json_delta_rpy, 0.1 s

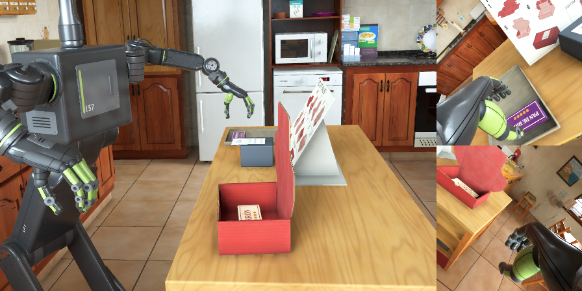R 414 -469 209, 12 8 -99, 86 49 15, 34, tips 15 23 124, 20 72 126, 4 72 126, -13 72 121, -27 74 109. L 195 700 111, 1 0 -100, -94 -34 -1, 69, tips 15 -5 125, 21 -89 125, 4 -89 125, -13 -89 122, -27 -90 109. Base. Camera 1001 -1050 518, -44 86 -27, 89 45 -4

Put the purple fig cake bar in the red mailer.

{"left": {"position": {"x": -1.5, "y": 3.1, "z": -0.2}}}
